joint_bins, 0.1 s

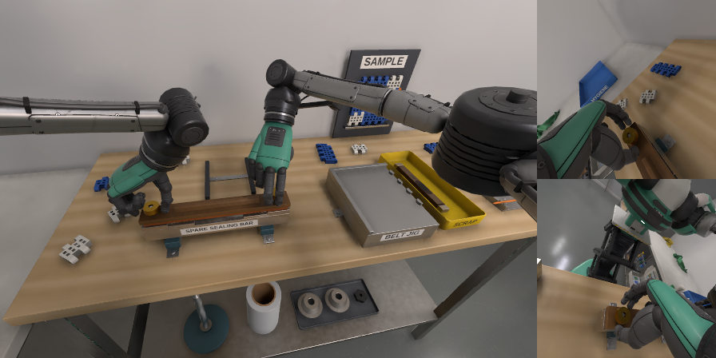R joints 102 23 -98 57 129 -105 -118, 516 -121 951, -1 0 -100, -91 42 1, 37, tips 15 21 124, 24 73 126, 6 73 125, -10 41 66, -21 39 59. L joints 114 23 -111 93 83 -106 144, 516 130 948, 0 0 -100, -19 -98 0, 38, tips 15 -20 124, 23 -73 125, 6 -74 125, -10 -40 66, -21 -39 59. Torso joints 232. Base. Head -12 31. Camera 149 -18 1294, 76 -17 -63, -20 -98 3

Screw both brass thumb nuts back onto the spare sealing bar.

128 129 128 129 128 129 127 76 128 129 128 128 127 128 128 127 128 128 128 128 128 128 128 131 127 124 128 131 131 129 81 128 126 128 128 129 128 128 129 128 128 128 128 128 128 128 128 128 128 128 128 128
